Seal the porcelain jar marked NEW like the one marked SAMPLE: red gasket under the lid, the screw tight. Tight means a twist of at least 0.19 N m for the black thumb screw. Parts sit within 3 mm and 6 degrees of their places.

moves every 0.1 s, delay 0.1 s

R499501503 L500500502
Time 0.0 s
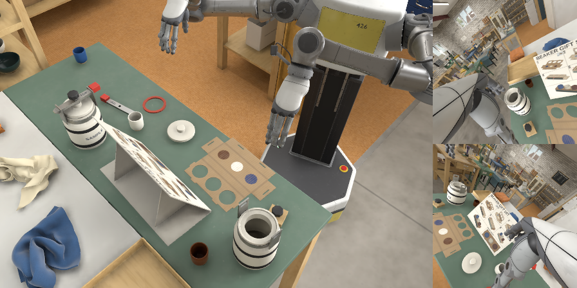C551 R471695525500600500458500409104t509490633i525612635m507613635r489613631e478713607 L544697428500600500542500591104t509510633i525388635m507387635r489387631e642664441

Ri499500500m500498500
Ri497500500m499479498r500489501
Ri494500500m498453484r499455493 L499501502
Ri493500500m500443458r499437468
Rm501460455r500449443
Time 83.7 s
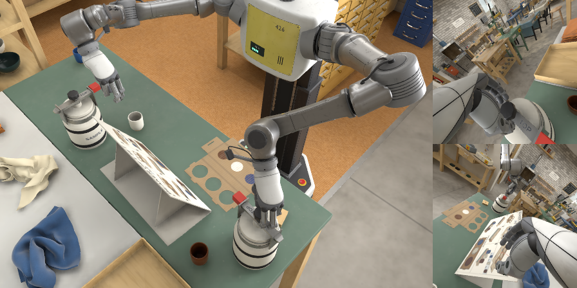C551 R418715482501600500562500422035t514526634i525577636m507576636r489543571e417702577 L532736381498600500446499584047t513481634i525418636m506418636r489457571e603649421

L500500502501448498500t501497500i500504500m500503500
L500501503501456499500t501495500i500506500m500506500e455504502
L500501503501466499500t501495500i500507500
L501500502501478499500t500499500i500507500m500506500
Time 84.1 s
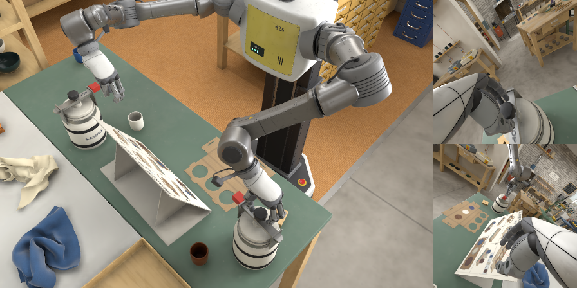C551 R418716482501600500562499422035t514526634i525577636m507576636r489543571e417703577 L532736381499600499410499544038t514477634i525424636m506423636r489457571e586650422

L501500502501488499500t500501500i500507500m500506500
Li500504500m500506500
L501501501t500498499i500503499m500502499
L501501501500500500500t501490498i500505498m500503498r500500499
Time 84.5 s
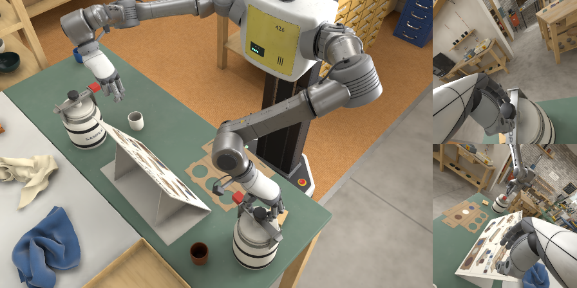C551 R418715482501600500562499422035t514526634i525577636m507576636r489543571e417702577 L532736381500600500406500534034t514479634i526429636m506428636r489457571e584651422

Lt502483497i499507498m500505498r500500497
Lt502480496i499509498m500507497
Lt501481496r500500497
Lt501482496i499510497m500508497r500500497
L502500500t501483496r500500497
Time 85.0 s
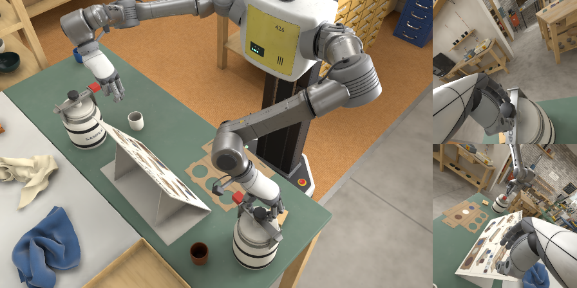C551 R418715482501600500562499422035t514526634i525577636m507576636r489543571e417703577 L532736382500600500406500534032t514476634i526429636m507428635r489457567e583651422

Lt501487497i499507498m500505498r500500497
L502500500t501487497r500499497
Lt501487497r500499497
Lt501487498r500499497
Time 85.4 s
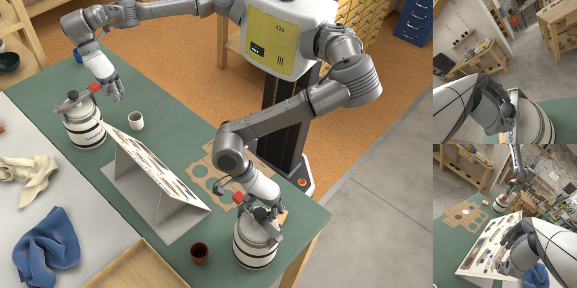C551 R418715482501600500562499422035t514526634i525577636m507576636r489543571e417703577 L532736381500600500406500534032t514477634i526429636m507428635r489456563e584651422

Lt501486498r500499498
L501500500500510500500t501486498
L501501500500523500500t501486497r500498499
L502501500500537500500t501487497e525495499
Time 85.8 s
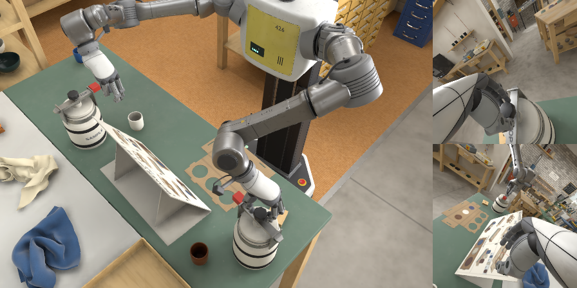C551 R418716482501600500562499422035t514526634i525577636m507576636r489543571e417703577 L532736381500600500410500543032t514476634i526429636m507428635r489455561e587650422

L502501499500548501500t501485497i498508498m500506498
L502501499500554501500t502483497i498509498m500507498e546499499
L502501500500556501500t502481496
L502501500500556501500t502481496e552506502
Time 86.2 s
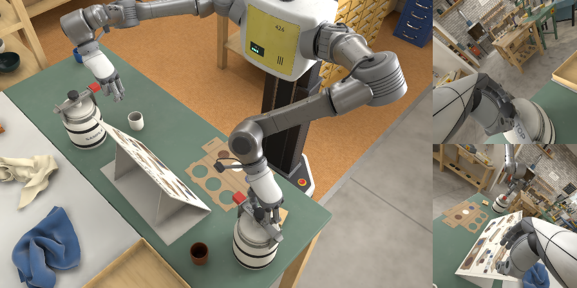C551 R418715482501600500562499422035t514526634i525577636m507576636r489543571e417703577 L532736381500600501460499592032t514477634i526429636m507428635r489453560e605650421

L502501500500555501500t502481495i499510497
L502501500500555501500t502481496e548509506
L502501500500555501500t502481496
L502501500500551502500t502481496
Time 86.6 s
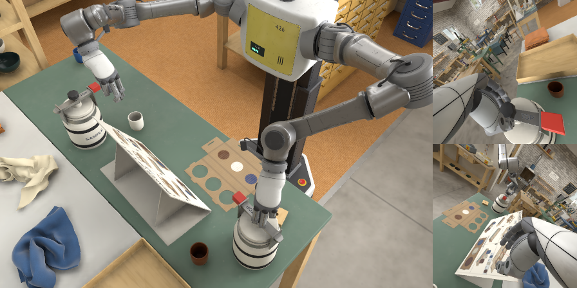C551 R418715482501600500562499422035t514526634i525577636m507576636r489543571e417702577 L531736381501600501540499592031t514476634i526429636m507428635r489453560e625653423

L503501500500545502500t502481496e519506504
L503501500501540501500t502482496
L503501499500537501500t502482496e498499500
L502501498500534501500t502483496m500508497e497508496
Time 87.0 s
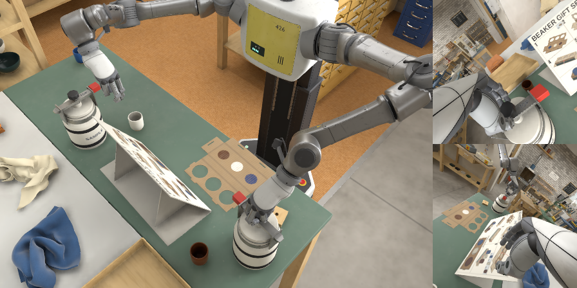C551 R418716482501600500562499422035t514526634i525577636m507576636r489543571e417702577 L531736381501600500590499543031t514475634i527428636m507428635r489453560e630654425

L502501499500533500500t502482496e498522491
L502501499501537500500t502483496e495533486
L503501499501543500500t502483496e486537483
L502501500501548500500t502483496
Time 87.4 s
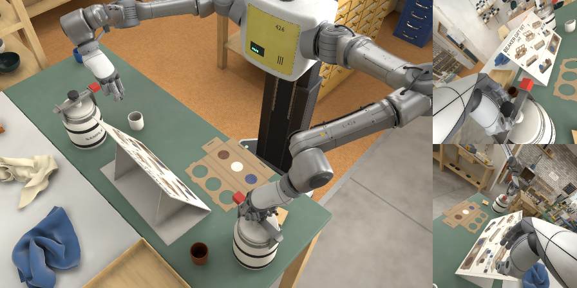C551 R418715482501600500562499422035t514526634i525577636m507576636r489543571e417702577 L531736381501600499600499497031t514475634i527428636m507427635r489453560e629665420

L502501500501552500500t502484496i497513496
L502501500501555500500t502484496e448522483
L502501500501556500500t502484496
L502501500501556499500t502485496
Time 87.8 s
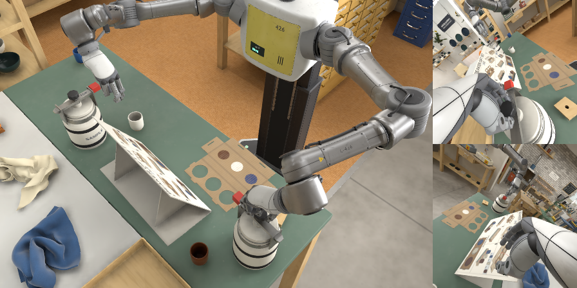C551 R418715482501600500562499422035t514526634i525577636m507576636r489543571e417702577 L531736382499600499570500428031t515474634i526427636m507426635r489453560e611675414

L503501501501556498500t502485497e433510496
L503501501500555498500t501485497m500510497
L503501500499555498500t501485497e445502504
L503501500500556498500t502485496e449491508
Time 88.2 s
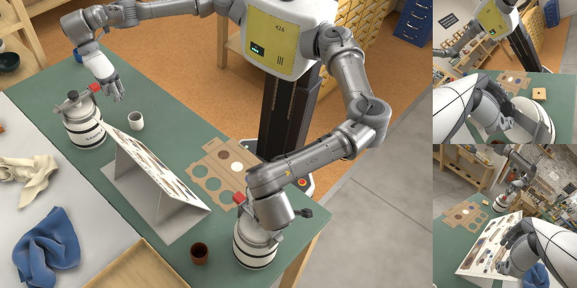C551 R418716482501600500562499422035t514526634i525577636m507576636r489543571e417702577 L532736382499600500495500400031t515474634i526427636m507427635r489453560e589678414

L503501500500556498500t502484496i498513497e457479511
L503501499499552499500t502484496m500509497e471478509
L503501499499543499500t502484496
L503501499499532499500t501490498i499507498m500505498e492494502
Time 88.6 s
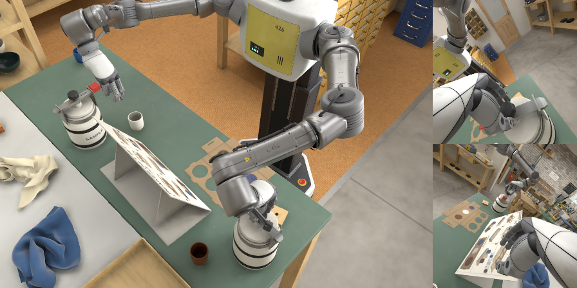C551 R418716482501600500562499422035t514526634i525577636m507576636r489543571e417702577 L532736382499600500422499438031t514475634i526428636m507427635r489453560e580670417

L503501499500518499500t500498500i500501500m500501500
L502501499500502499500t500499500i500499500m500499500
L501501499500482499500t500500499m500499500
L501501500500465500500t500500499i500498500m500499500
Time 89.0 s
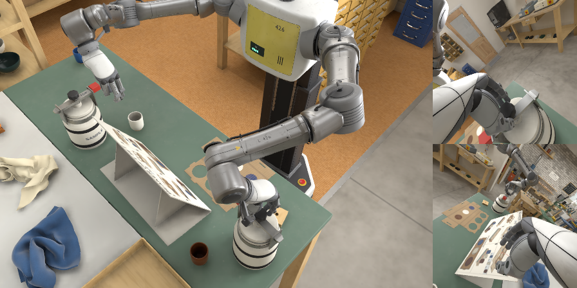C551 R418715482501600500562499422035t514526634i525577636m507576636r489543571e417702577 L532736381500600500416500446034t514477634i526427636m507426636r489453560e579670417

L501502501500453500500t500501500e497506500
L501501501500446500500t499504500i500496499m500497499
L501500501500443501500t499505500i500492499m500493499r500502504e517498497
L502500501500443501500t499503500m500494499r500501505
